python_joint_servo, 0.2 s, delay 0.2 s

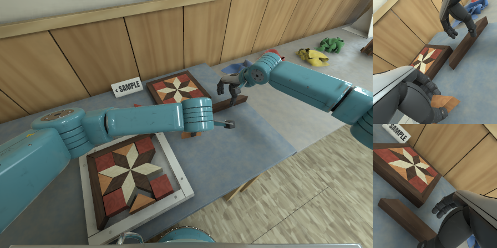R joints 77 34 -79 76 62 -50 21, 630 -166 56, 0 0 -100, 91 42 0, 63, tips 15 8 125, 21 86 126, 4 86 126. L joints 70 8 -83 101 27 -102 93, 468 -20 63, 0 0 -100, -98 -18 0, 25, tips 15 -26 124, 21 -65 125, 4 -67 125. Torso joints 310. Base. Camera 142 0 517, 61 0 -80, 0 -100 0
right.servo_j([1.339, 0.594, -1.377, 1.328, 1.075, -0.874, 0.365])
right.gripper.move(0.063)
right.move_thumb(0.015, 0.008, 0.125)
right.move_index(0.021, 0.086, 0.126)
right.move_middle(0.004, 0.086, 0.126)
left.servo_j([1.218, 0.136, -1.445, 1.762, 0.463, -1.786, 1.627])
left.gripper.move(0.025)
left.move_thumb(0.015, -0.026, 0.124)
left.move_index(0.021, -0.065, 0.125)
left.move_middle(0.004, -0.067, 0.125)
torso.move(0.310)
base.move(0.000, 0.000, 0.000)

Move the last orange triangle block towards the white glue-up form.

right.gripper.move(0.064)
right.move_thumb(0.015, 0.007, 0.125)
left.servo_j([1.172, 0.138, -1.479, 1.722, 0.412, -1.728, 1.636])
left.gripper.move(0.010)
left.move_thumb(0.016, -0.038, 0.121)
left.move_index(0.021, -0.059, 0.123)
left.move_middle(0.005, -0.061, 0.123)
